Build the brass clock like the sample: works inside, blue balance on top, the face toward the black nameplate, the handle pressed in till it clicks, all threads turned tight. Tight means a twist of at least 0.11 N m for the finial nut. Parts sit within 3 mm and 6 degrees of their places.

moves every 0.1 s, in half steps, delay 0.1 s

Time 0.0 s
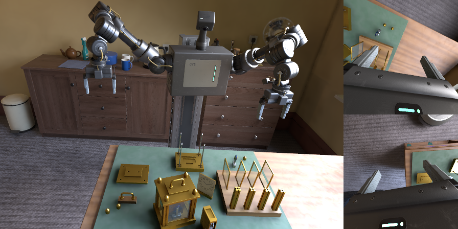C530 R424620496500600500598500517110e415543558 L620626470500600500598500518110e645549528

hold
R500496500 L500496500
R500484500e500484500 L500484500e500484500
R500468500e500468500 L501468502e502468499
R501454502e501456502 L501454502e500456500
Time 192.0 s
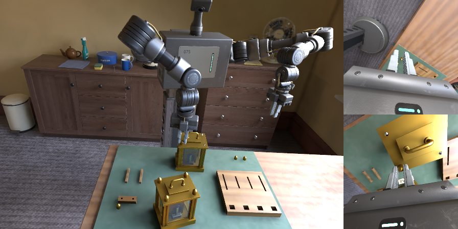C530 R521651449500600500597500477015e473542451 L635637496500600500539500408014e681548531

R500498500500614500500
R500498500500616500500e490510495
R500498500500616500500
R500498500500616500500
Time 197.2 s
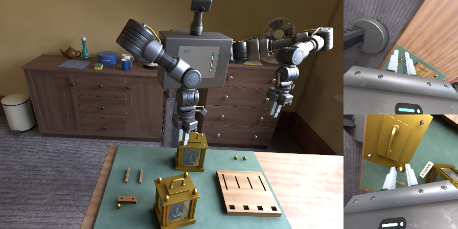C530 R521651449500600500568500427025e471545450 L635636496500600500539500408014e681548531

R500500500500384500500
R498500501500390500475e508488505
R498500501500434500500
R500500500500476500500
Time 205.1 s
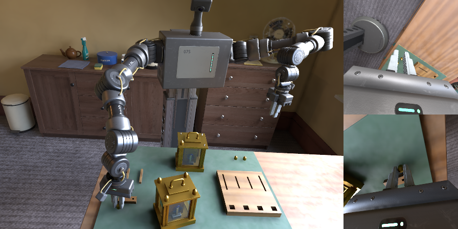C530 R462688393500600500401500517015e449589446 L635636496500600500539500408014e681548531

R526446535500454500500
R538446556500430500500
R551448567500412500500e462452512
R558454574502402499500e478454510
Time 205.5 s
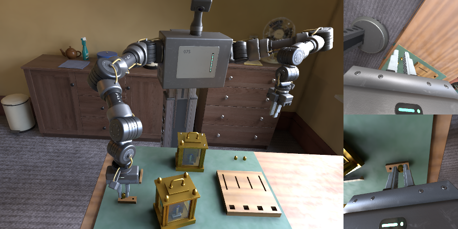C530 R468678400500600499401500483015e442578448 L635637496500600500539500408014e681548531

R559460578502398499500e492452507
R559462578502396499500e500454504
R559462578502398499500
R559464578502398499500
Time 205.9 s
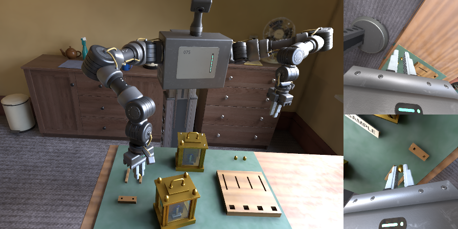C530 R480668417500600499441499419015e439567450 L635636496500600500539500408014e681548531

R559464578502398499500
R558462576500398500500
R559462578500398500500e538458499
R559462578503398501500e551454498
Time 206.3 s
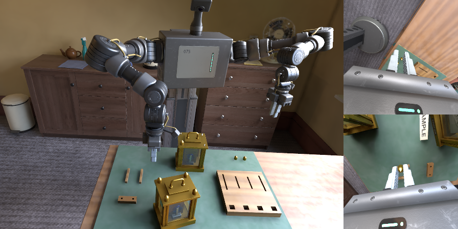C530 R493660433500600499515499401015e443559450 L635637496500600500539500408014e681548531

R558462576503398501500e555456499
R561462578502398499500e558460500
R561462578502398499500e563460502
R557464577500400500500e566462505
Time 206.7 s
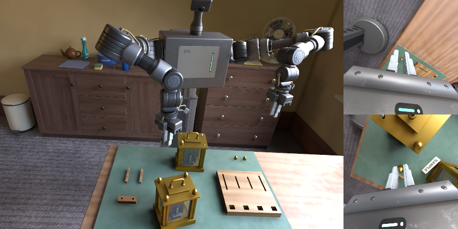C530 R506652451500600500581500441015e455549450 L635636496500600500538500408014e681548531

R553470572500406500500e567468507
R547480562502420499500e562478507
R533498543502444499500
R519514523500468500500
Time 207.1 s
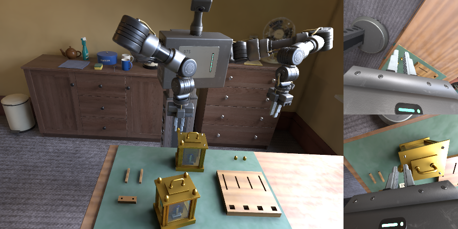C530 R518645466500600500600500507015e469542451 L636636496500600500539500408014e681548531

R508514510500484500500
R501506502
hold
hold
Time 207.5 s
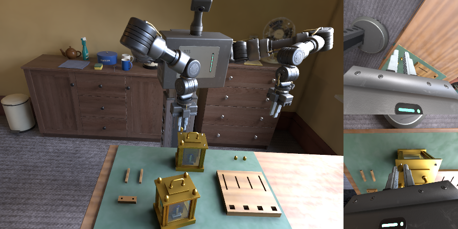C530 R521648469500600500597500523015e474543450 L635637496500600500538500408014e681548531

R500502500
R500506500
R500508500
R500508500
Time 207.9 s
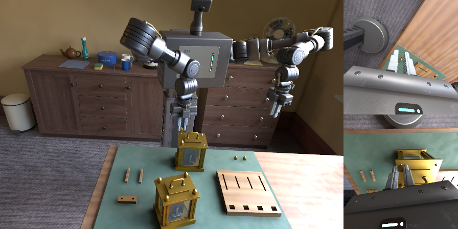C530 R521648469500600500597500523015e474544450 L635637496500600500538500408014e681548531

R500508500
R500508500
R498508501
R498508501
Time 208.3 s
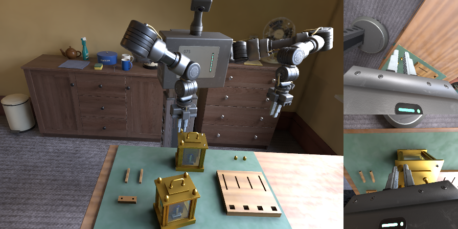C530 R521650469500600500597500523015e475546449 L635636496500600500539500408014e681548531

R500506500
hold
hold
hold
R500500500500550500500
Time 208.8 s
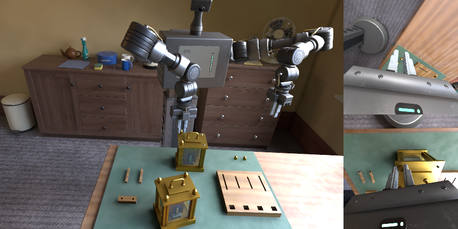C530 R521651469500600500597500523015e475547449 L635636496500600500539500408014e681548531

R500500500500598500500
R500500500500612500500e500500500
R500500500500612500500
R500500500500614500500e503498501
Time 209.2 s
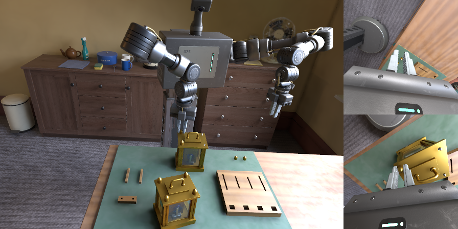C530 R521651469500600500594500466015e475547449 L635637496500600500539500408014e681548531

R500500500500614500500
R500500500500616500500
R500500500500616500500e497500499
R500500500500614500500
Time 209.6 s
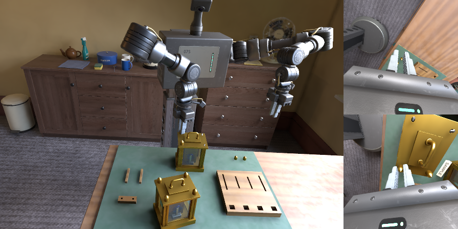C530 R521651469500600500535500406015e474547449 L635636496500600500539500408014e681548531

R500500500500614500500e503500501
R500500500500614500500
R500500500500614500500e500498500
R500500500500614500500
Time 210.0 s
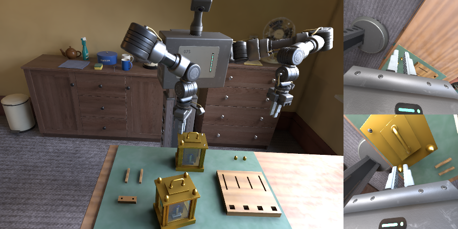C530 R521651469500600500442500419015e475547449 L635636496500600500539500408014e681548531

R498500501500614500500
R500500500500616500500e497502499
R500500500500614500500
R500500500500614500500e501496502
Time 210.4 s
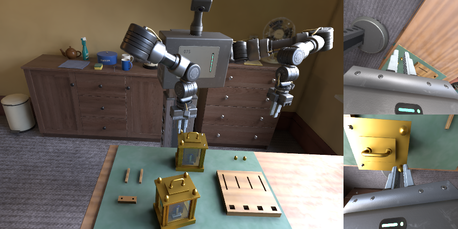C530 R521651469500600500400500492015e474548448 L635637496500600500539500408014e681548531

R500500500500614500500
R500500500500614500500
R500500500500614500500e499500498
R500500500500614500500
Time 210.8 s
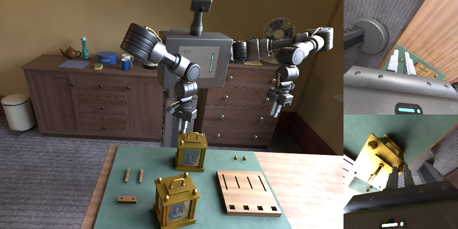C530 R521651469500600500422500563015e474548449 L635636496500600500539500408014e681548531

R500500500500614500500
R500500500500614500500e498498501
R500500500500614500500
R500500500500614500500
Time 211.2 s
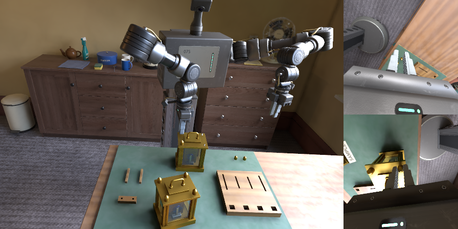C530 R521651469500600500509500600015e474548449 L635637496500600500539500408014e681548531

R500500500500608500500e500500500
R500500500500566500500
R500500500500522500500
hold
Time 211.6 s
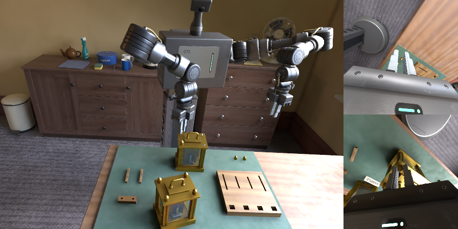C530 R521651469500600500564500577015e474548449 L635636496500600500538500408014e681548531

hold
R500500500500452500510
R500500500500402500509
R500500500500386500500e500496500
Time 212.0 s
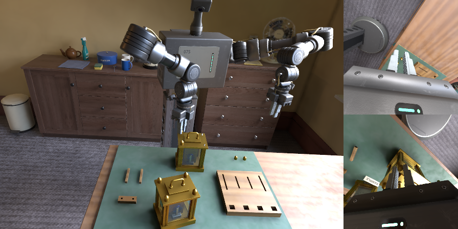C530 R521651469500600500553500585015e474548448 L635636496500600500539500408014e681548531

R498500501500384500500
R500500500500384500500
R500500500500382500500e503496501
R500500500500382500500
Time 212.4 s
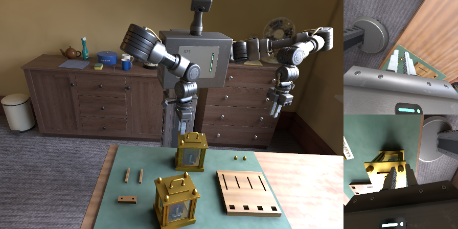C530 R521651469500600500459500591024e474548448 L635637496500600500539500408014e681548531

R500498500500382500500
R500500500500382500500e500498500
R500500500499384498500
R500500500499386498500
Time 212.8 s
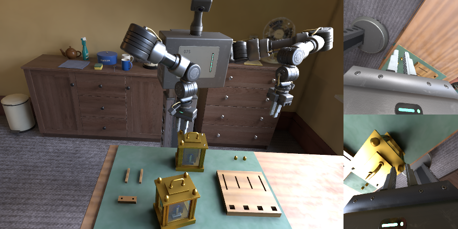C530 R521651469500600500406500535024e474548449 L635637496500600500539500408014e681548531

R498500501500384500500e501494502
R498500501500382500500
R500498500500382500500
R500500500500382500500
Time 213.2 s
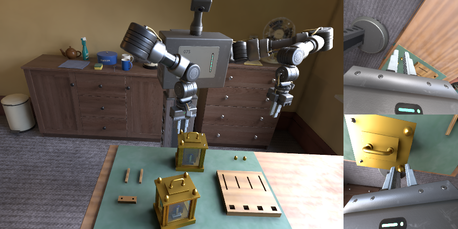C530 R521651469500600500413500450024e474547449 L635637496500600500539500408014e681548531

R500500500500384500500e505494502
R500500500500382500500
R500500500500384500500
R500500500500384500500
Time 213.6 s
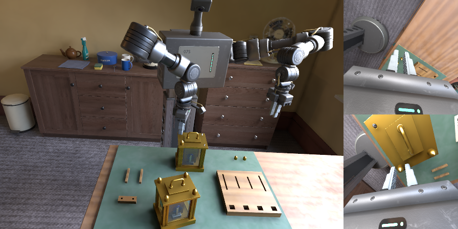C530 R521651469500600500495500400024e475547449 L635636496500600500539500408014e681548531

R500500500500382500500e500496500
R500500500500382500500
R500500500500382500500
R498500501500384500500e498498501
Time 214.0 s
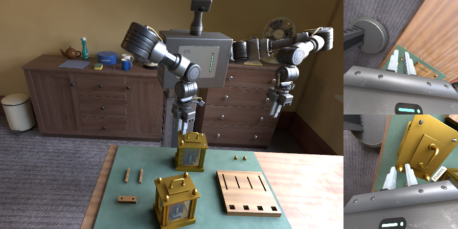C530 R521651469500600500567500426024e475547449 L635637496500600500539500408014e681548531

R498500501502384499500
R500500500500382500500e500498500
R500500500500390500476
R500498500500434500500
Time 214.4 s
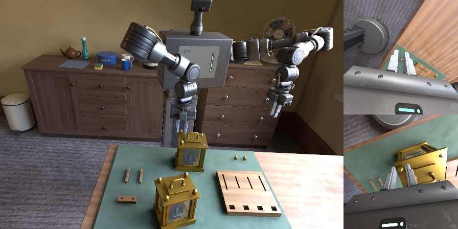C530 R521651469500600500600500505024e475547449 L635636496500600500539500408014e681548531

R500500500500478500500
R500500500500496500500
hold
hold
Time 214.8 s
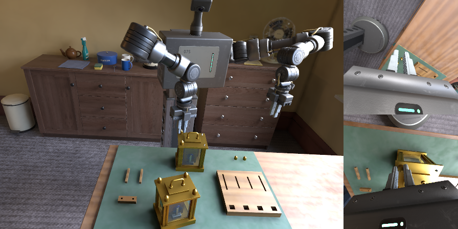C530 R521651469500600500594500535015e475547449 L635637496500600500539500408014e681548531

R498500501500510500500
R498498501500550500500e503496503
R498498501500592500500
R498496501500612500500
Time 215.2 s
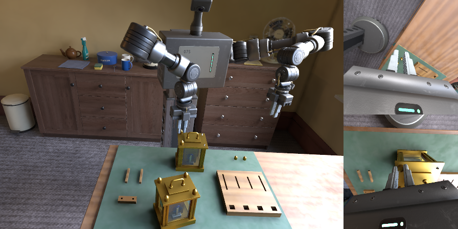C530 R521651469500600500600500510015e474547449 L636637496500600500539500408014e681548531

R498496501500618500500e501496502
R500496500500618500500
R500496500500618500500
R500496500500618500500e501496502
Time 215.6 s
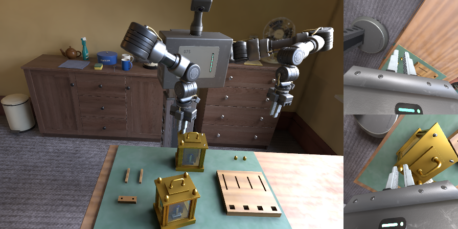C530 R521651469500600500570500429015e474547449 L635636496500600500539500408014e681548531

R500496500500616500500
R500496500500616500500
R500496500500618500500e498498501
R500496500500618500500
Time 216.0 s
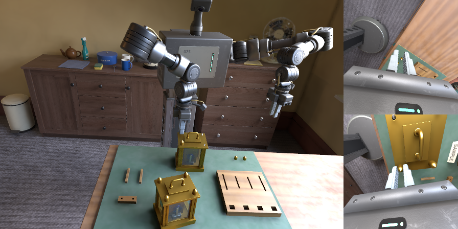C530 R521651469500600500500500400015e474547449 L635637496500600500538500408014e681548531

R500496500500616500500e501494502
R500496500500618500500
R500496500500618500500
R500496500500616500500e501498502
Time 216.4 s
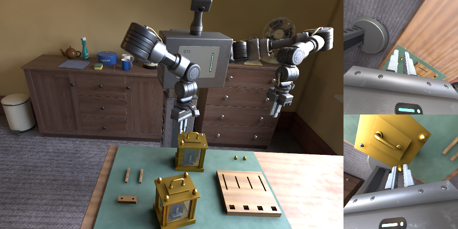C530 R521651469500600500416500446015e474548449 L635636496500600500539500408014e681548531

R500496500500616500500
R500496500500616500500e501498502
R500496500500618500500
R500496500500618500500e499494503
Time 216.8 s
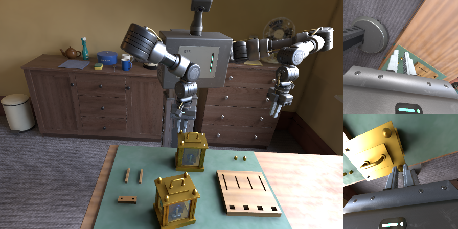C530 R521651469500600500402500520015e475548449 L635637496500600500539500408014e681548531

R499496498500618500500
R500496500500616500500
R498496501500616500500e498496501
R498496501500616500500
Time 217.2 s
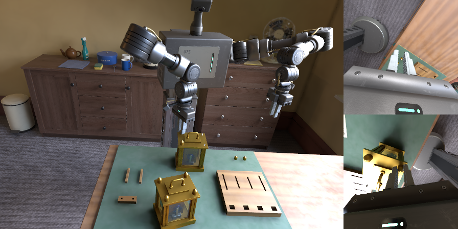C530 R521651469500600500465500594015e474548449 L635636496500600500539500408014e681548531

R498496501500616500500
R498496501500616500500e501496502
R498496501500608500500
R498496501500568500500
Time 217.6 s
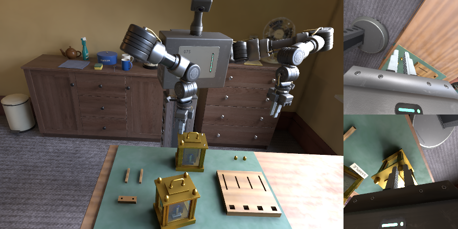C530 R521651469500600500540500592015e474548448 L635637496500600500539500408014e681548531

R498496501500526500500
hold
hold
R498498501500450500510
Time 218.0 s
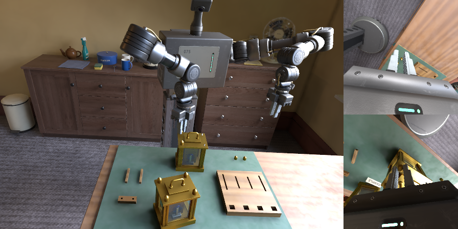C530 R521651469500600500566500575015e474548448 L636637496500600500539500408014e681548531

R498498501500400500509e503498503
R498500501500384500500
R500500500500382500500
R500500500500382500500e505498502
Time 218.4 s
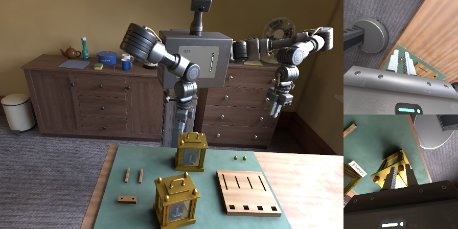C530 R521651469500600500501500600024e474548448 L635637496500600500538500408014e681548531

R500500500500384500500
R501500502500382500500
R500500500500384500500e503498501
R500500500500384500500
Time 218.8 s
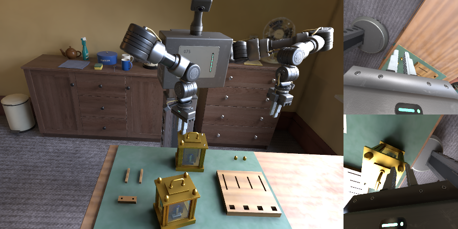C530 R521651469500600500431500572024e474548448 L635637496500600500538500408014e681548531

R500500500500384500500
R500500500500382500500e503498501
R500500500499382498500
R500498500499382498500
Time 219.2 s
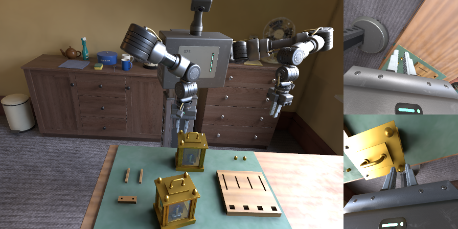C530 R521651469500600500402500481024e474548449 L635637496500600500539500408014e681548531

R498498501500384500500e501494502
R500500500500382500500
R500500500500382500500
R500500500500382500500e503498501
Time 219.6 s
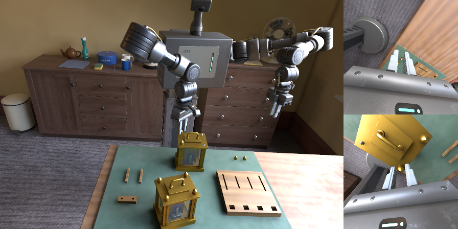C530 R521651469500600500443500418024e475547449 L635636496500600500539500408014e681548531

R500500500500382500500
R500500500500384500500
R498500501500384500500e500498500
R500500500500384500500
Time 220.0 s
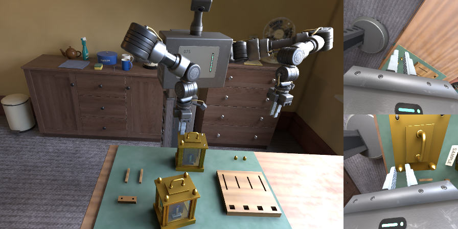C530 R521651469500600500539500408024e475547449 L635637496500600500539500408014e681548531

R500500500500382500500
R500500500500384500500e501496502
R500500500500384500500
R498498501500384500500
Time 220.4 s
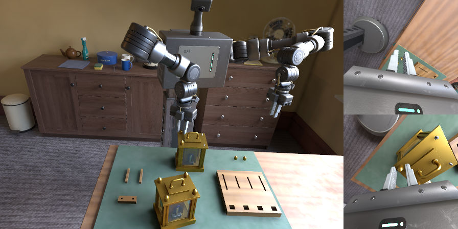C530 R521651469500600500592500461024e475547449 L635637496500600500539500408014e681548531

R498498501500390500476e498498501
R500500500500432500500
hold
hold
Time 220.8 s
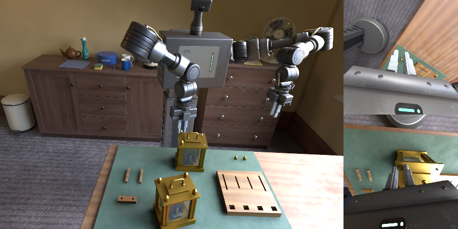C530 R521651469500600500594500533015e475546449 L635636496500600500539500408014e681548531

R498500501500508500500
R498498501500550500500
R500498500501594502500
R500496500500612500500e501496502
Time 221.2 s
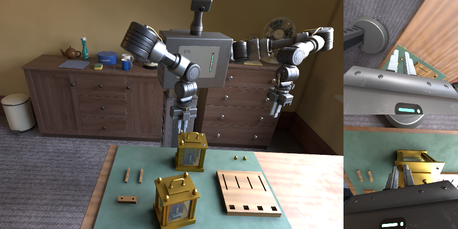C530 R521651469500600500600500509015e475547449 L636637496500600500539500408014e681548531

R500496500500614500500
R500496500500618500500e501494502
R500496500500618500500
R500496500500618500500
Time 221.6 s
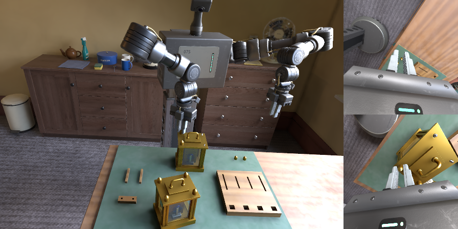C530 R521651469500600500571500429015e475547449 L635636496500600500538500408014e681548531

R500496500500618500500e499496503
R500496500500616500500
R500496500500616500500
R500496500500616500500e500496500
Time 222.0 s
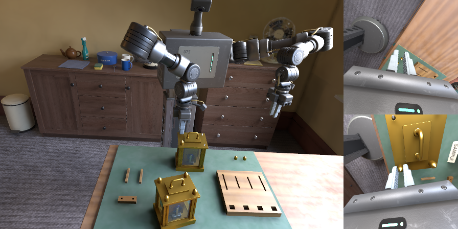C530 R521651469500600500489500401015e474547449 L635636496500600500538500408014e681548531

R500496500500616500500
R500496500500616500500
R500496500500616500500e499496503
R500496500500616500500
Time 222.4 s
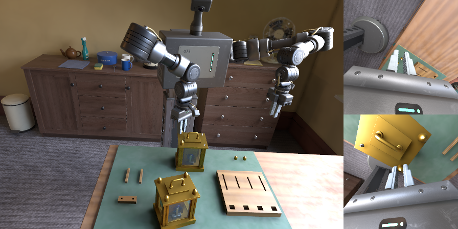C530 R521651469500600500416500445015e474547449 L635637496500600500539500408014e681548531

R500496500500618500500
R500496500500616500500e501496502
R500496500500616500500
R500496500500616500500
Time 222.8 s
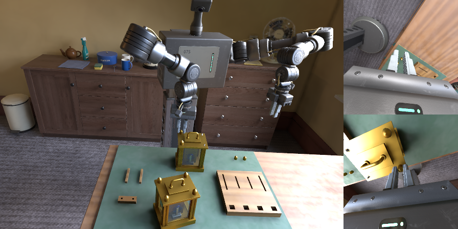C530 R521651469500600500402500520015e474547449 L635636496500600500538500408014e681548531

R500496500500618500500e501494502
R500496500500616500500
R500496500500616500500
R498496501500616500500e498498501
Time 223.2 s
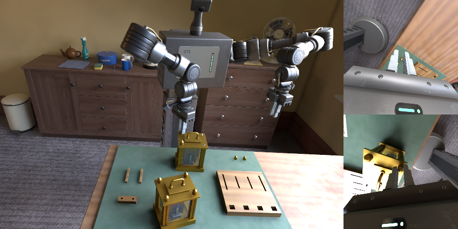C530 R521651469500600500454500589015e474547449 L635636496500600500539500408014e681548531

R498496501500618500500
R498496501500616500500
R500496500500610500500e498494501
R500496500500568500500
